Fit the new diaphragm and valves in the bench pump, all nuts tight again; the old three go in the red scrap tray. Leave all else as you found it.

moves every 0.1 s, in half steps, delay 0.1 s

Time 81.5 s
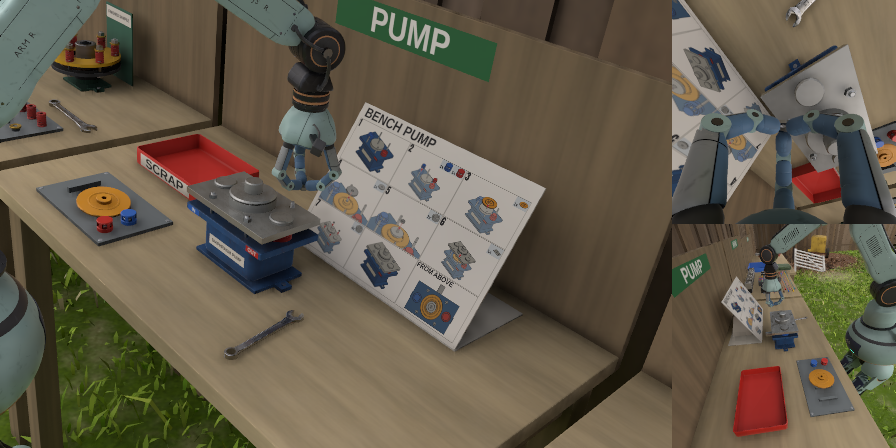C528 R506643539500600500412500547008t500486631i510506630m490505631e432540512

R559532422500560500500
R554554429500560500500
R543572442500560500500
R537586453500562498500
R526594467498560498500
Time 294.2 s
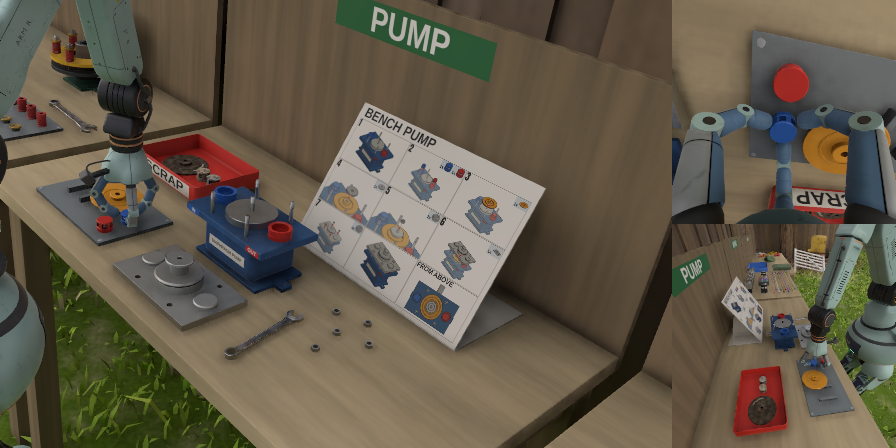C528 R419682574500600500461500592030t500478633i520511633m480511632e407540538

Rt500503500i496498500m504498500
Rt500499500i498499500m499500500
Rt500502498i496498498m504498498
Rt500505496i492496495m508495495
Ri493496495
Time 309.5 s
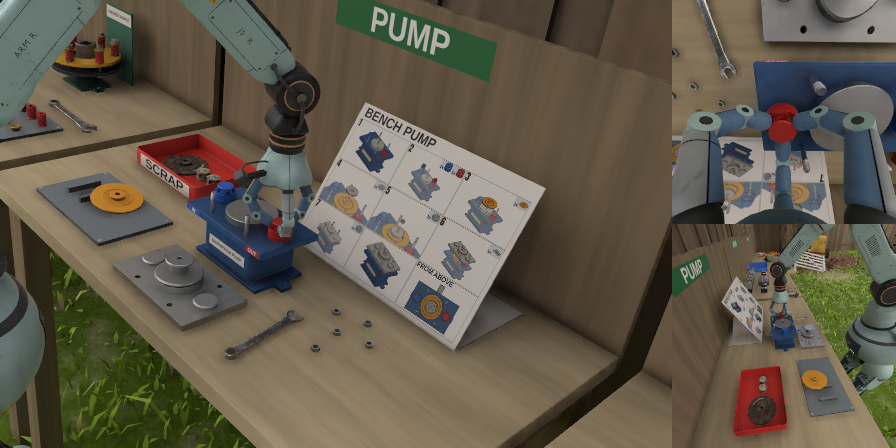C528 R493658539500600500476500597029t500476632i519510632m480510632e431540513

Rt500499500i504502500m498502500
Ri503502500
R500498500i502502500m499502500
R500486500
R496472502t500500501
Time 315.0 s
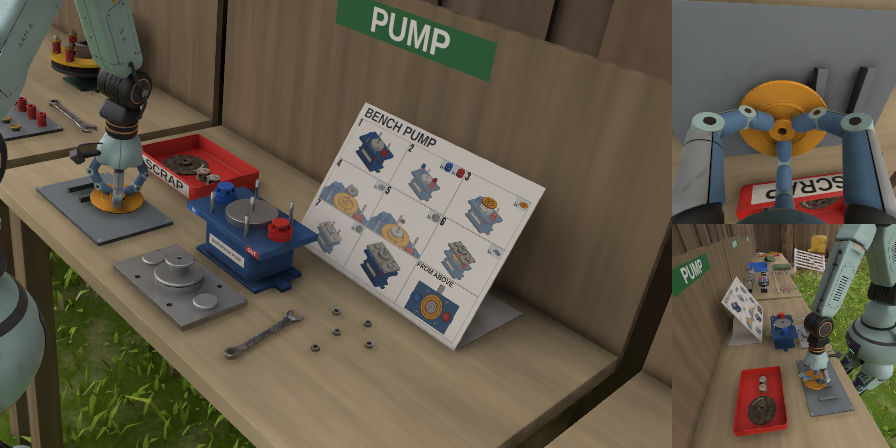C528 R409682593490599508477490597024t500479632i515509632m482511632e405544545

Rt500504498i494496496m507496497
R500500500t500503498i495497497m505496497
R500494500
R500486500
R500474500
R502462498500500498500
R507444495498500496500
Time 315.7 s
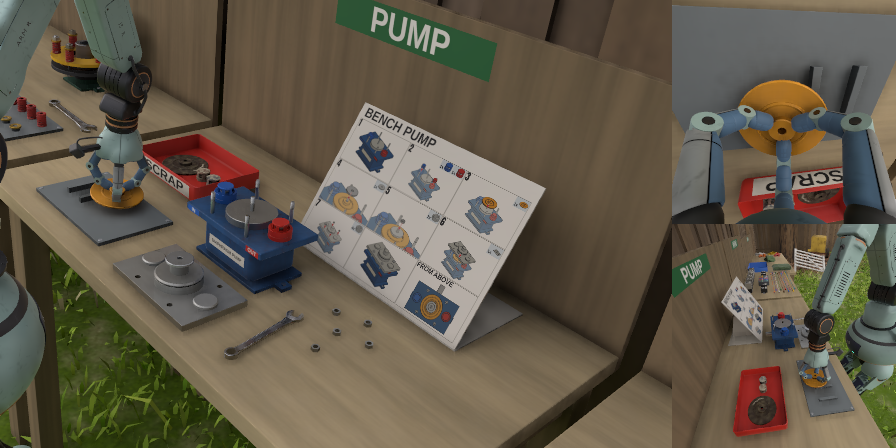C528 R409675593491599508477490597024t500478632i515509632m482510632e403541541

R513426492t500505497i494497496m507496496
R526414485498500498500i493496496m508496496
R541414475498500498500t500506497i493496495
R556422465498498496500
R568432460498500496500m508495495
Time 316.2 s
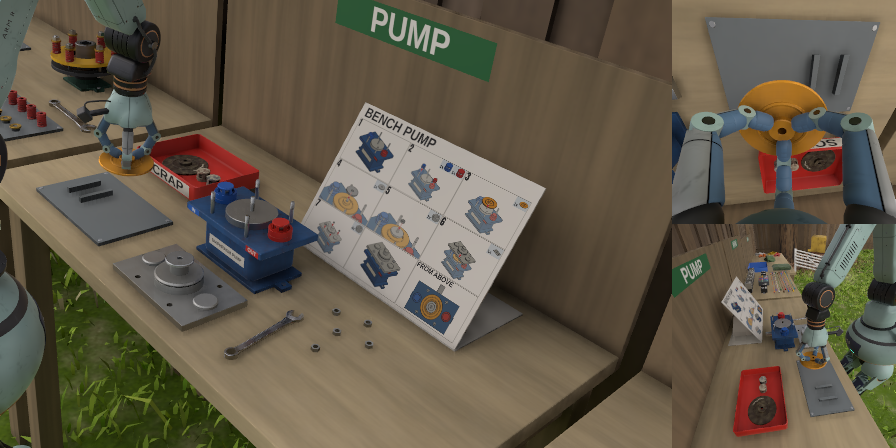C528 R418655588493600506477492597024t500479632i515509632m482510632e401531525

R575446457496500497500
R581456452
R585468451498500496500
R589474449498500496500
R590482447496500497500
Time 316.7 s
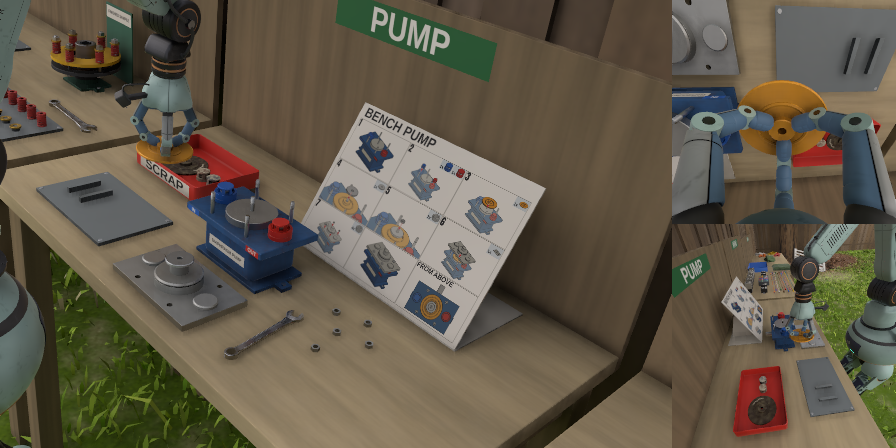C528 R443643574495600504476495597024t500479632i515509632m482510632e403528515

R590488447
R590494449498500496500
R590496447498500496500
R590500447496500497500
R589504449496500497500
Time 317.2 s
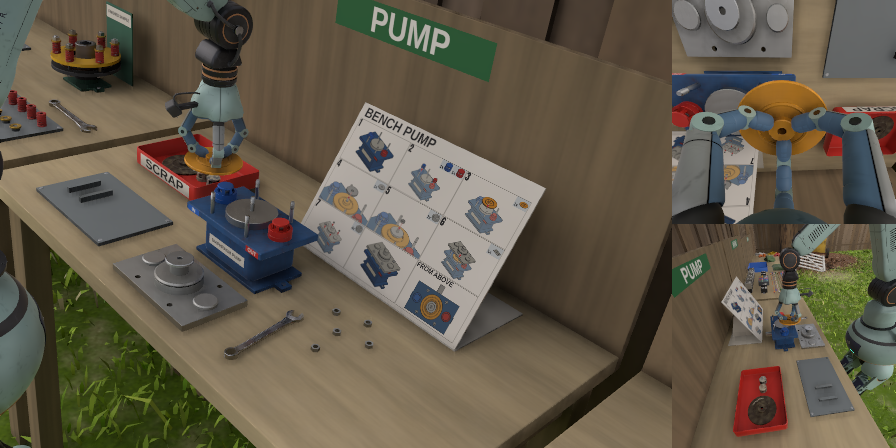C528 R467642560497600502476497597024t500479632i515509632m482510632e411530513

R579514454497500494500
R562526464497500494500
R538530479
R517530490498500496500
R506520497t500504498i494497497m507496496
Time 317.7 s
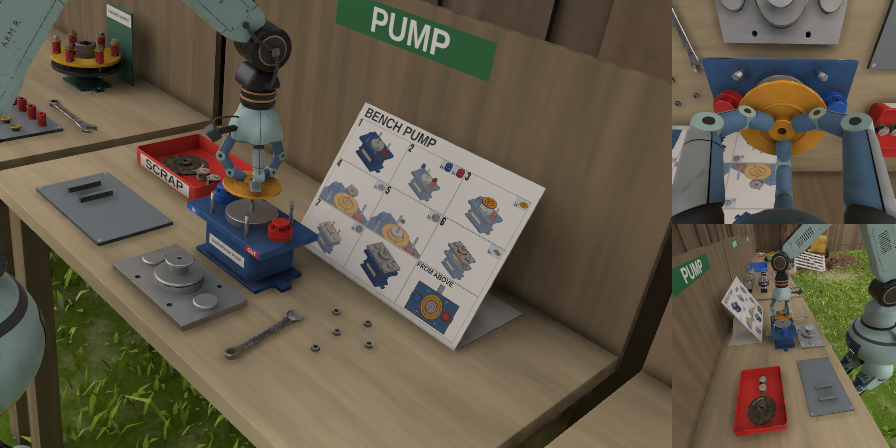C528 R479648553500600500476500597024t500479632i515509632m482510632e419534515

Rt500503499i496497498m506497497
hold
hold
R496504500i495498497
R494508501
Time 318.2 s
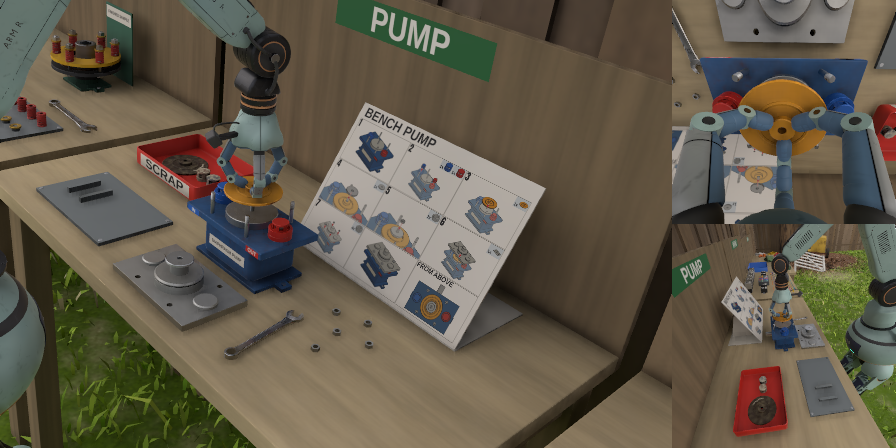C528 R479649553500600500476500597024t500478632i516509632m482510632e420534515

R496510500
R498510500
R500512500
R500512500
R500510500
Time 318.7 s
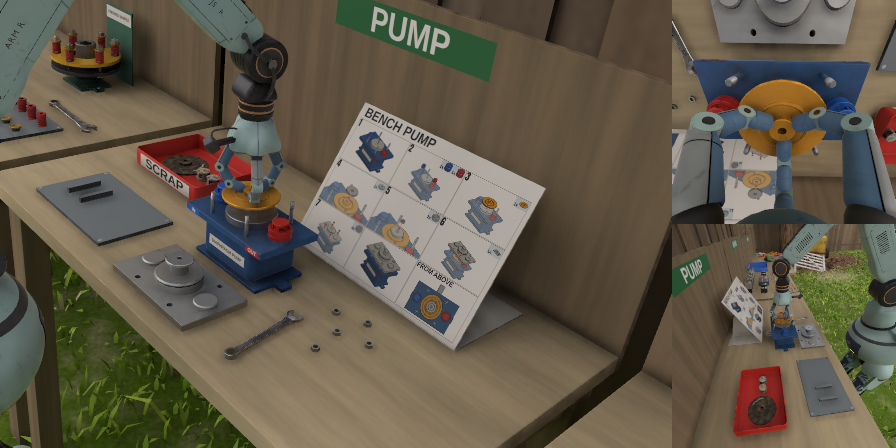C528 R478651553501600500476500597024t500479632i516509632m483510631e420535516

Ri494497497m506496497
Rt500505498i493496496m507496496
Rm508495496
hold
R500506500
R502504502
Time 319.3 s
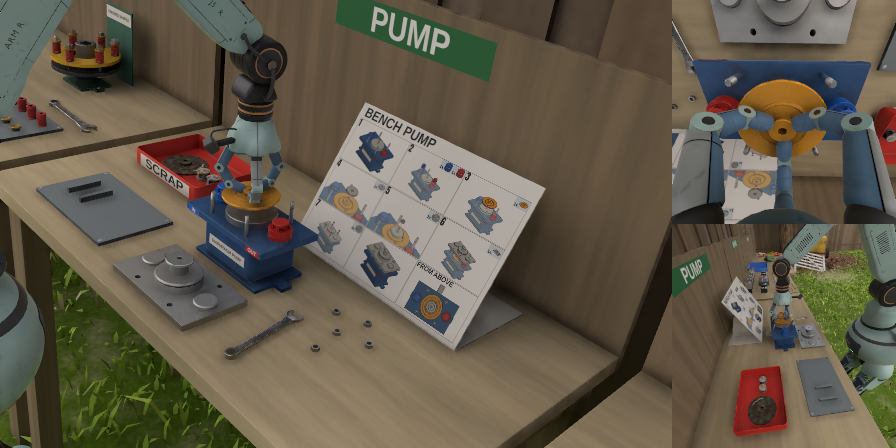C528 R478652553501600500476500597024t500479631i516509631m483510631e420535516

R500504502
hold
R498504500
hold
R498504498
R498504496
hold
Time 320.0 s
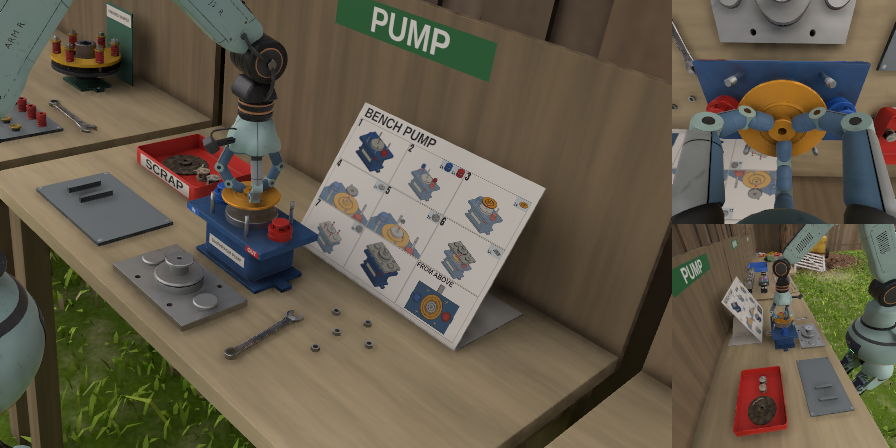C528 R478652553501600500476500597024t500479631i515509631m483510631e420535516

R502504498
hold
R502504500
R502504502
Ri492496495m507495496
R500506502
R500508500
hold
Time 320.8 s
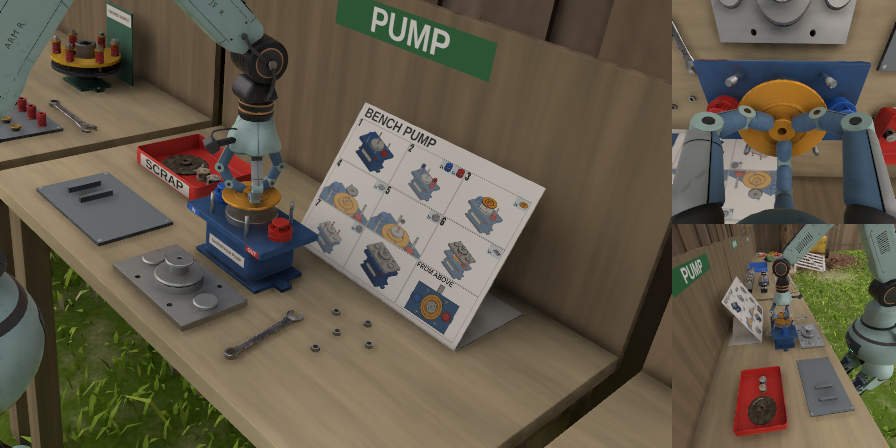C528 R478652553501600500476500597024t500479631i516509631m483510631e420535516

R500508500
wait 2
R502506502
R502504502
R500504504
R498504504
R496504500
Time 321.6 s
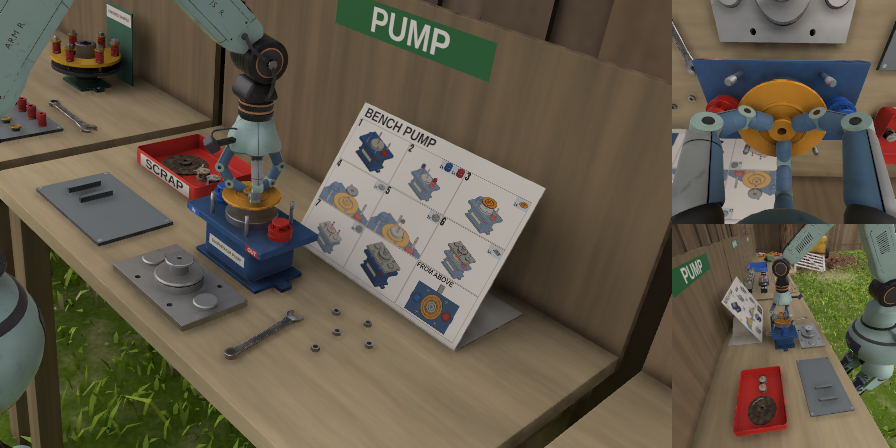C528 R478652553501600500476500597024t500479631i515509631m482510631e420535516

R496504498
R496504497
R497504494
hold
R502504496
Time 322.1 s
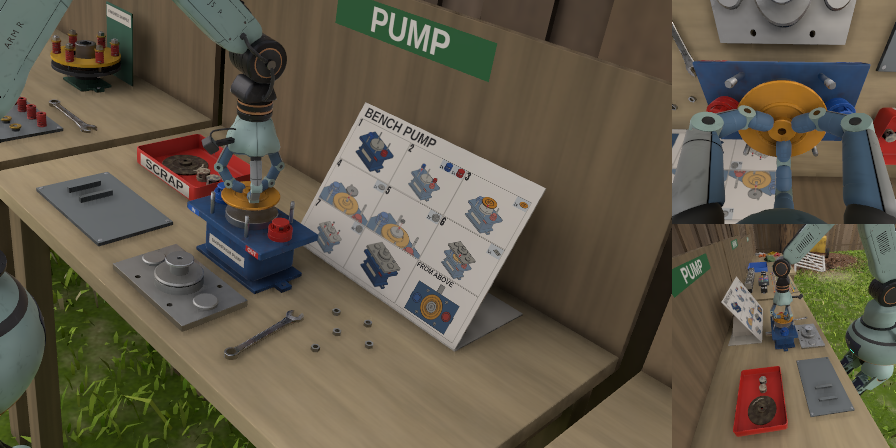C528 R478652553501600500476500597024t500479631i515509631m482510631e420534516

R504504498
R506504501
R504504503
R500504504
R498504502t500504498i494496496m506497497
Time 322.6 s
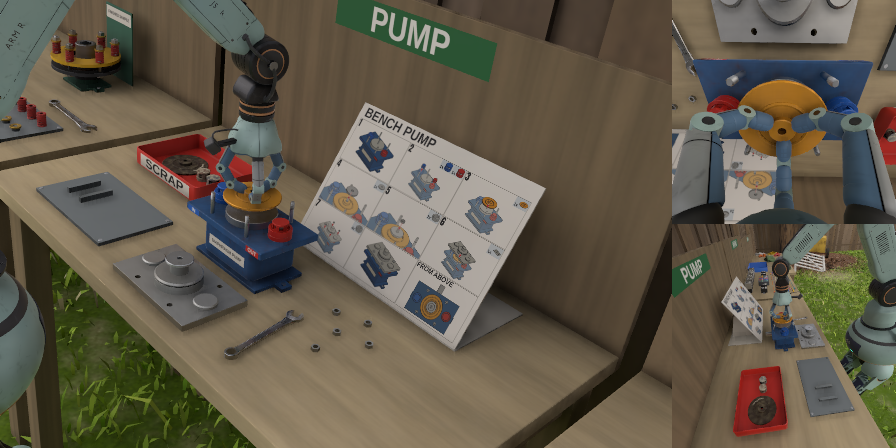C528 R479652553500600500476500597024t500479632i515509631m482510631e421535516

R496504498t500503499i495497497m505498498
hold
Rt500504498m506497497
Rt500505498i495496496m507497496
Rt500505497i494495496m508496495
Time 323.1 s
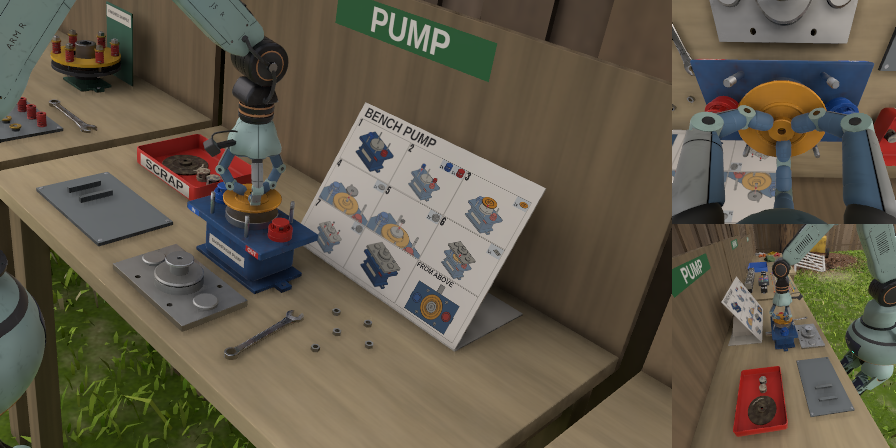C528 R478653553500600500476500597024t500479632i515509631m482510632e421535516

Rt500506497m509496495
R498508500
R498516500
R498520498
R498520498
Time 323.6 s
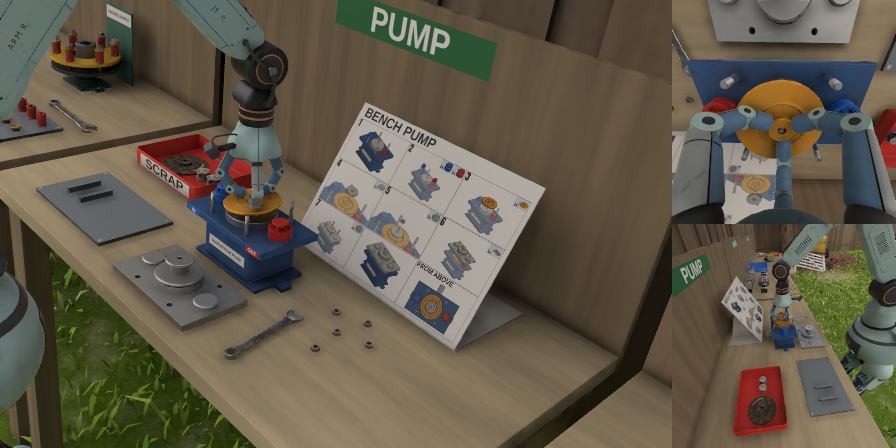C528 R479656553500600500476500597024t500479632i515509631m482510632e422536517

R496518498
R496518498
hold
R498506500
hold
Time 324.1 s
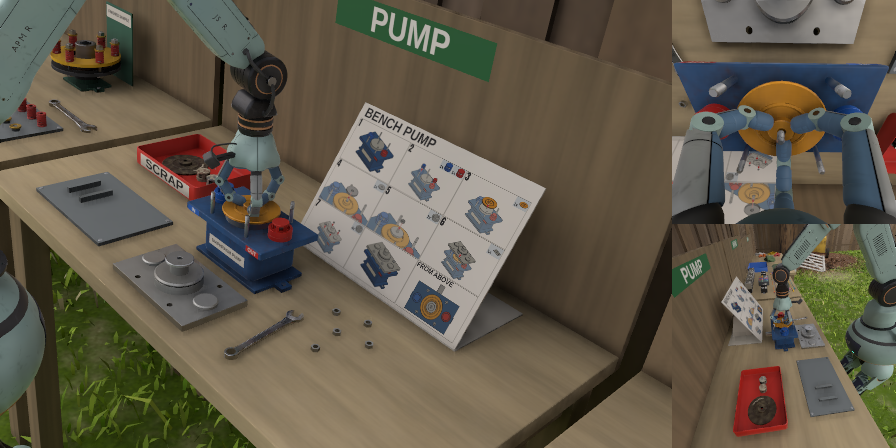C528 R478658553500600500476500597025t500478632i515509631m481511632e424537518

hold
Rt500503499i497498499m505497498
Rt500500501i499500500m501500500
Rt500498500i502501500m498501500
Rt500496500i504502500m496502500
Rt500495500i505502501m496502500
Rt500496500i504502500m497502500
Rt500496500i502501500
Rm498502501
Rm498502501
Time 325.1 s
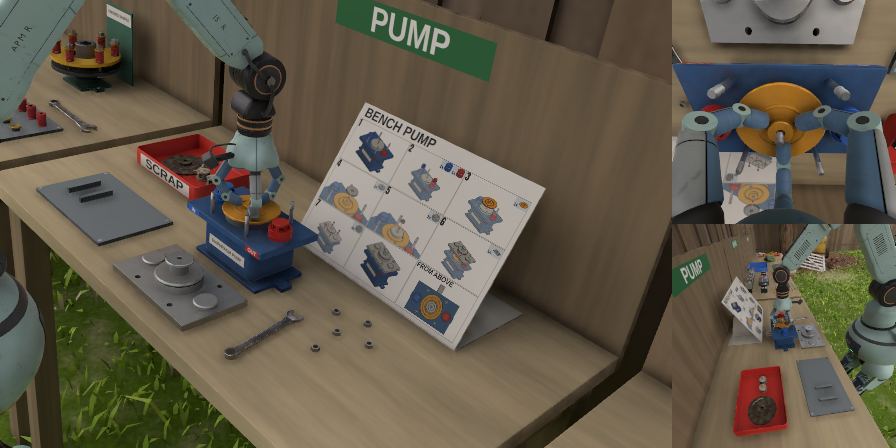C528 R478658553500600500476500597034t500472631i519511631m478512631e423537518

Rt500498501m497502501
R500494500t500499501
R500482500
R500470498t500501501i502502501m500500501
R495464495t500502500i503502501m501499500
R482464484
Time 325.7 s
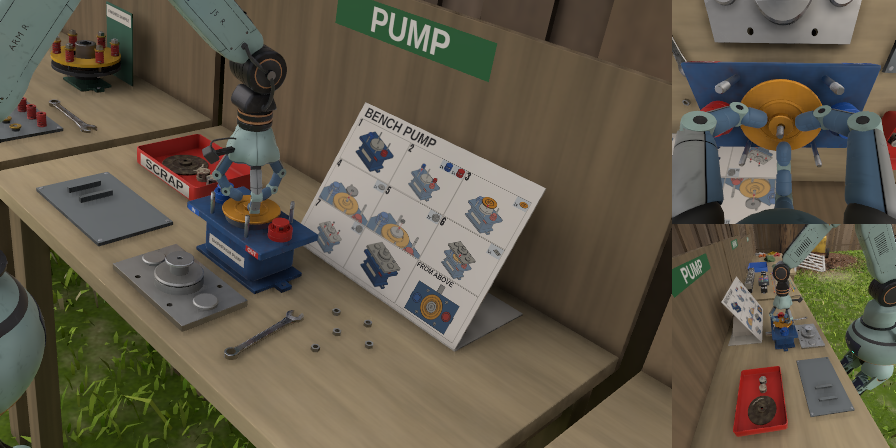C528 R478654553500600500476500597037t500472632i520512631m475514633e420535516

R464468466t500501500i502501501
R448478450m501500500
R436492439i501501501
R432506436
R432518434
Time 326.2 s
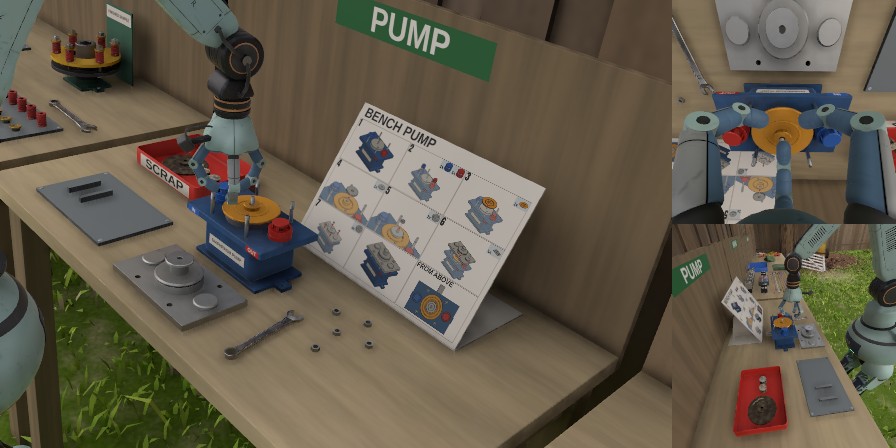C528 R466648541501600501476500597037t500473632i523513632m477513632e408527506

R438532441
R448548452498500502500
R464556466
R482552482
R491540493
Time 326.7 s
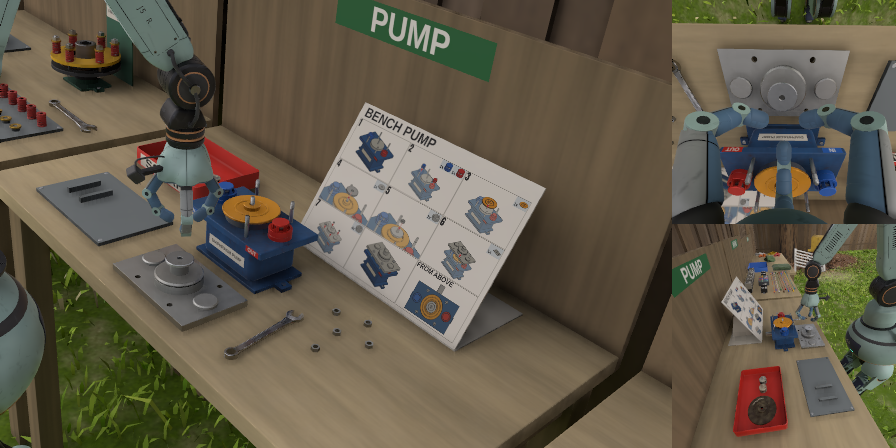C528 R452661527500600500476500597038t500473632i523513632m477513632e407526505

R498518498
hold
hold
R500520500t500493502i507503502m494504502
R502542500
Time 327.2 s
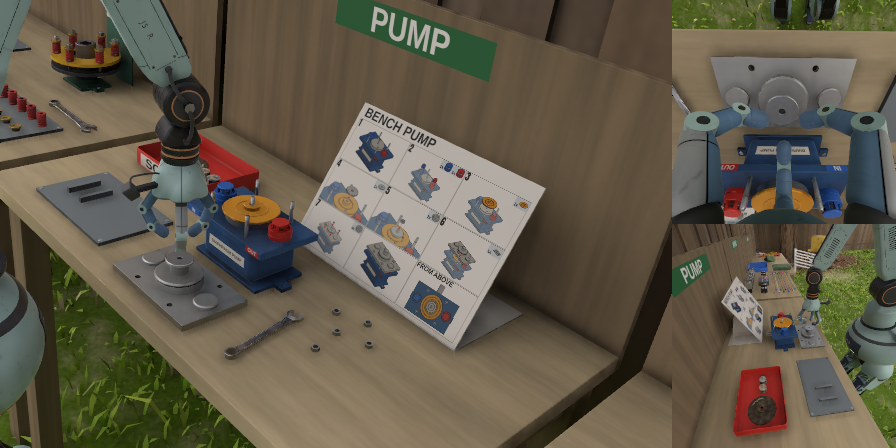C528 R452663527500600500476500597038t500473632i523514632m477513632e410528507

R502544500
R502534498t500498501
R500528498m499500501
R500522498
R500512500
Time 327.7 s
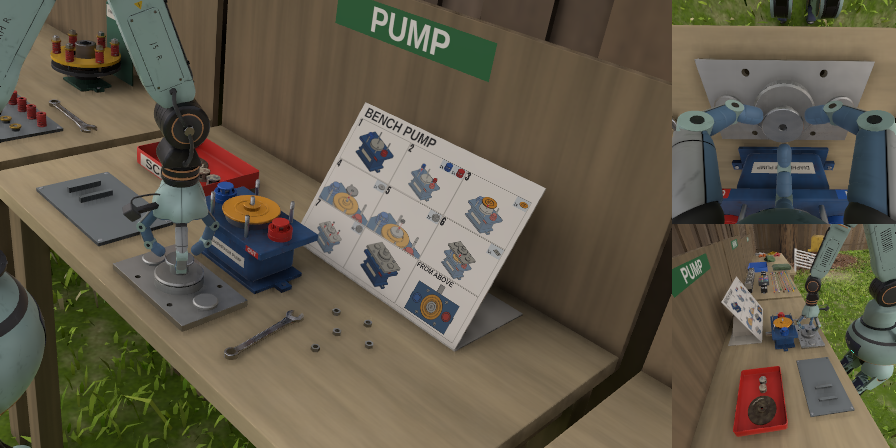C528 R452673527500600500476500597051t500466635i529516634m471517635e418532511

hold
hold
hold
Rt500505498i495498499m504498498
hold
Ri496498498m504498498
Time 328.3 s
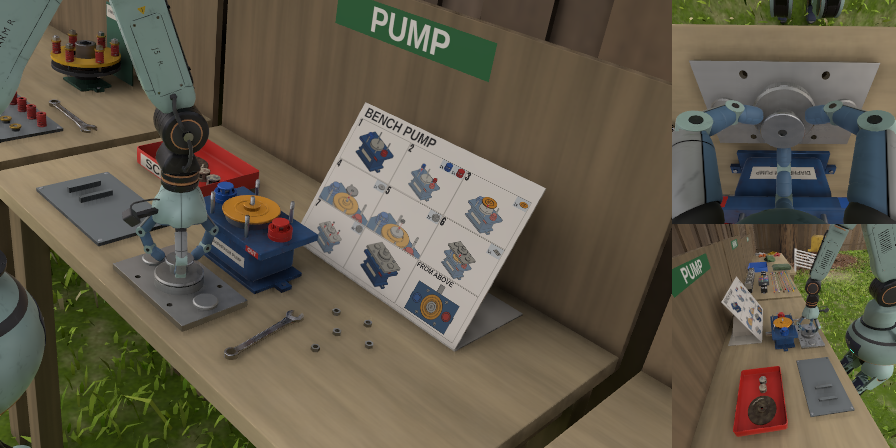C528 R452674527500600500476500597046t500470634i527515634m473516634e418532511

Rt500497501i498499499m499501500
Rt500498501i497498499m500500499
Rt500501499i495497497m503498498
Rt500504498i492496496m506496497
hold
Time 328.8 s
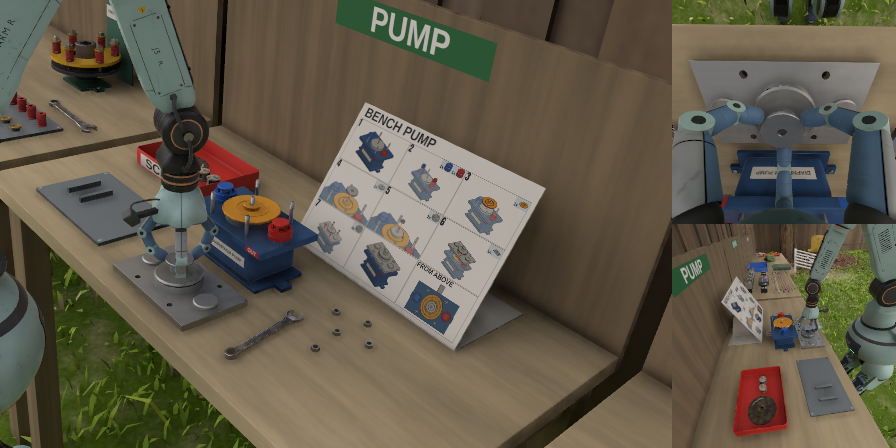C528 R452674527500600500476500597043t500469634i523513632m473515633e418532511

Rt500505498i494496498m506497497
Rt500504497
hold
Rt500504498
Ri494497497
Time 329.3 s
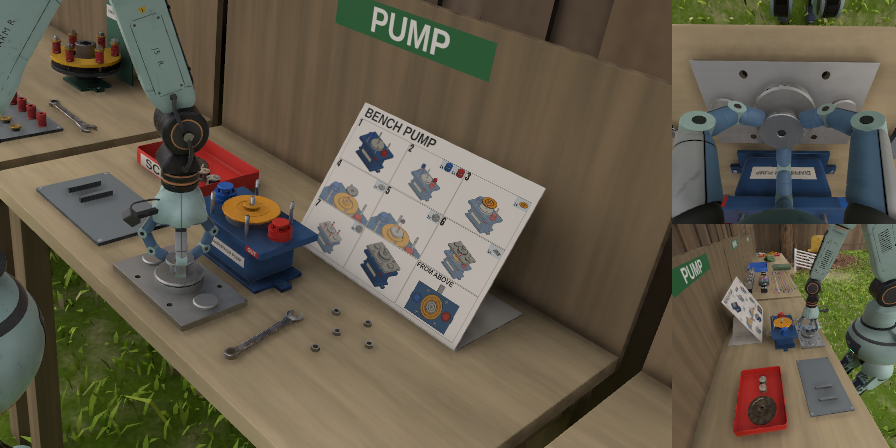C528 R452674527500600500476500597042t500469632i523513632m474515632e418532511

R500496500
R500488500
R500478500
R500468500
R502450502
